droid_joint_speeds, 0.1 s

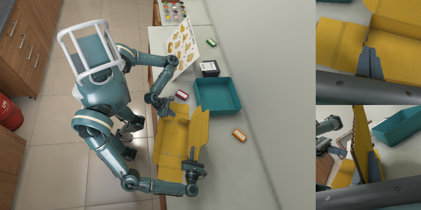R joints 51 33 -43 52 142 -86 -77, 556 -159 141, -5 100 1, 96 5 -28, 2. L joints 75 21 -89 128 35 -107 101, 413 37 117, 67 4 -74, 6 -100 0, 0. Torso joints 350. Base. Camera 366 -499 1142, -5 49 -87, 98 20 6

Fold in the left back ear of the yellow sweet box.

[0.00, 0.01, 0.00, 0.01, 0.00, 0.00, 0.01, 1.00, -0.02, 0.05, -0.44, -0.02, -0.28, 0.27, 0.23, 0.64, -0.004, 0.000, 0.000, 0.00]
